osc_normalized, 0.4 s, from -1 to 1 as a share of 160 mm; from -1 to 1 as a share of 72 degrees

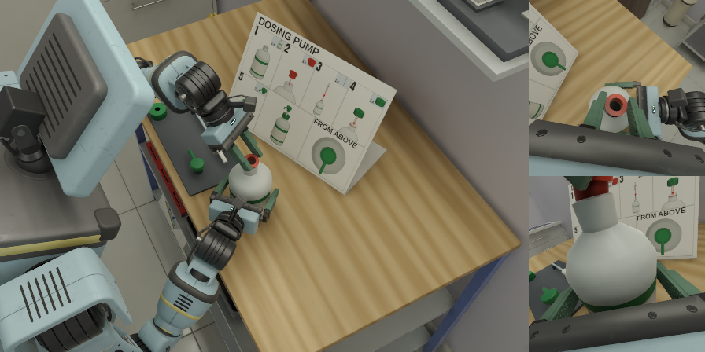R 523 -45 92, 74 64 -21, 65 -76 0, 110. L 522 -53 211, 30 -50 -81, -86 -51 -1, 33. Camera 185 -723 1210, 28 50 -82, 88 -48 0

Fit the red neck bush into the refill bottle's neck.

[0.000, 0.000, 0.000, 0.000, 0.000, 0.000, -1.00, -0.016, 0.038, -0.008, -0.145, -0.084, 0.000, 0.99]
